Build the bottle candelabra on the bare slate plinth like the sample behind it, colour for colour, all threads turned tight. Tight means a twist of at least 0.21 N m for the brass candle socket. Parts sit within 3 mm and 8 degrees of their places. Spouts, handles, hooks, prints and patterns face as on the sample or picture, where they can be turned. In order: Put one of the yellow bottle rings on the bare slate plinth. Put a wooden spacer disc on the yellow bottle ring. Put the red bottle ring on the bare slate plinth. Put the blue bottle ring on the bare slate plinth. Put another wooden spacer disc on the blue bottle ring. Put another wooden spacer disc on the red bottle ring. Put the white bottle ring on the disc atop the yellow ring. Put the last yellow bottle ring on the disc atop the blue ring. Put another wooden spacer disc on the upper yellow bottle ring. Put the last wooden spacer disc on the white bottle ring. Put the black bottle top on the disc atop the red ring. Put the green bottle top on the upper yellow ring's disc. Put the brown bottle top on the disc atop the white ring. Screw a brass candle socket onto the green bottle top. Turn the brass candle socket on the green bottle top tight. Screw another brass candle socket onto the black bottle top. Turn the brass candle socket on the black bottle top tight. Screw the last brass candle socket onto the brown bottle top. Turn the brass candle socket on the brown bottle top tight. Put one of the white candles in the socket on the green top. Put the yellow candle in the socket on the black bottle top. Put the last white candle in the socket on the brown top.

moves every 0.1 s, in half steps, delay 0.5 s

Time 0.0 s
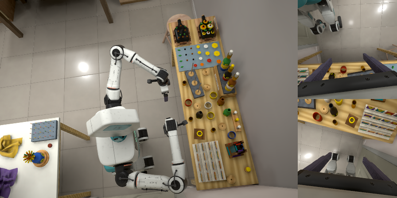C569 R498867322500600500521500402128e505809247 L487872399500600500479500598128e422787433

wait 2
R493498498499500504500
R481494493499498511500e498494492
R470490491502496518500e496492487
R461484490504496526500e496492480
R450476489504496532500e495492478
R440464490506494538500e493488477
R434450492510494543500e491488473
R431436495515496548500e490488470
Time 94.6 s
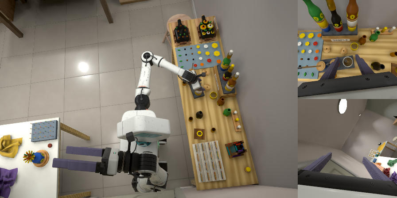C569 R413669271403476508480591536128e482760253 L559879414544589513527500404066e467831444

L549558488502464499500
L535578493501470497500
L524594496499478498500
L512602498499488498500
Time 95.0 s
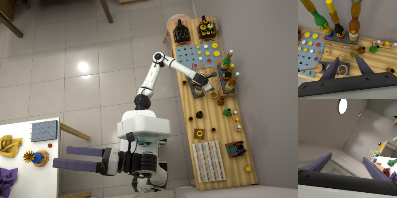C569 R413669271403476508480591536128e482760253 L574878410539589523550500414066e487828438

L506600498
L502582499
L500554500
L500526500
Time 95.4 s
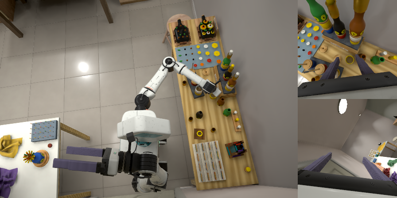C569 R413669271403476508480591536128e482760253 L583894408532589531569501427066e500832431

hold
L500500500
hold
L500502500
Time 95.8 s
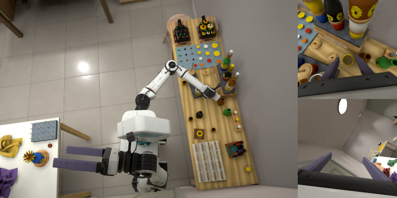C569 R413669271403476508480591536128e482760253 L583912408532589532570500429066e501839429

L500518500e505502496
L500536500e503506497
L500540500500502500500
L497534499
L497518499
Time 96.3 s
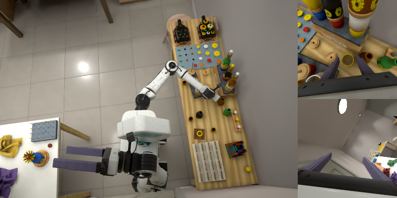C569 R413669271403476508480591536128e482760253 L583913408533589532570500428066e501839429

L500504500
hold
L500500500500500500460
L500500500500500500460
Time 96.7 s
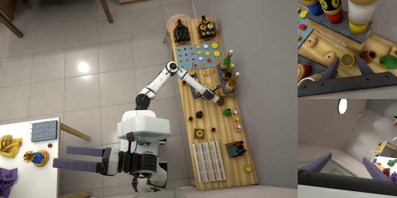C569 R413669271403476508480591536128e482760253 L583921408533589532569500428066e502841429

L500500500500500500460
hold
L500500500500500500490
L500500500500500500490
L500498500500500500490
L500480500
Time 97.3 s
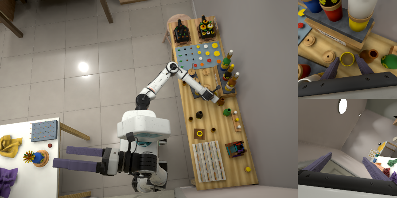C569 R413669271403476508480591536128e482760253 L583921408533589531569500428066e502841429

L501456502
L500430500
L500410500
L499400503
L496400506e494462506
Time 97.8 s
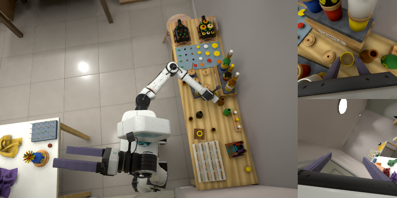C569 R413669271403476508480591536128e482760253 L583920408533589532569500428053e502841429

L488402514e486462509
L477408526501504502500e472466517
L465418541500510500500
L458428551500512500500
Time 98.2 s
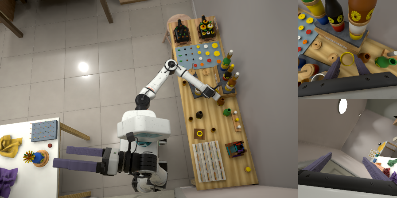C569 R413669271403476508480591536128e482760253 L583901408533589531569500428053e500835431

L452440560500514500500
L448448565501518502500
L444454568501520502500
L442460569500518500500
